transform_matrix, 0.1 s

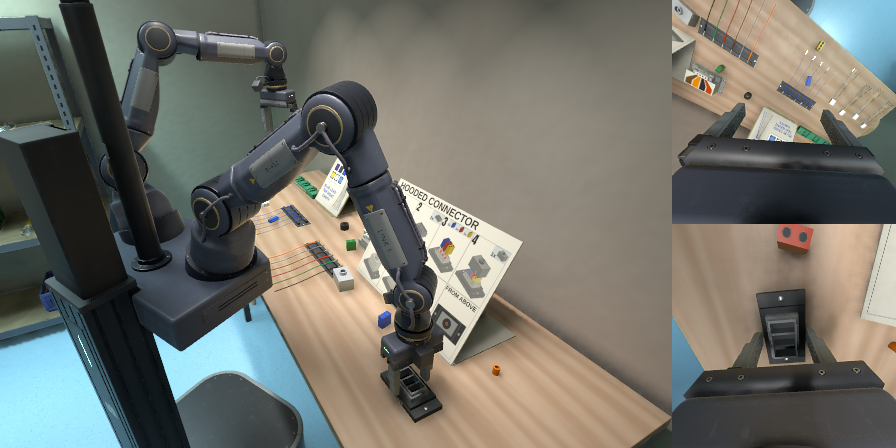R 117 -606 34, -1 -1 -100, 88 -47 0, 62. L 510 62 370, 0 0 -100, 0 100 0, 110. Base. Camera -399 -830 669, 71 54 -46, 59 -81 -4
right matrix: 0.467 0.884 -0.005 0.117 0.884 -0.467 -0.007 -0.606 -0.009 -0.001 -1.000 0.034; gripper: 0.062
left matrix: -1.000 0.000 -0.002 0.510 0.000 1.000 0.002 0.062 0.002 0.002 -1.000 0.370; gripper: 0.110
base: 0.000 0.000 0.000

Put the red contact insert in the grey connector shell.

right matrix: 0.475 0.880 -0.006 0.117 0.880 -0.475 -0.006 -0.605 -0.008 -0.003 -1.000 0.043
left matrix: -1.000 0.000 0.000 0.510 0.000 1.000 0.001 0.062 0.000 0.001 -1.000 0.370
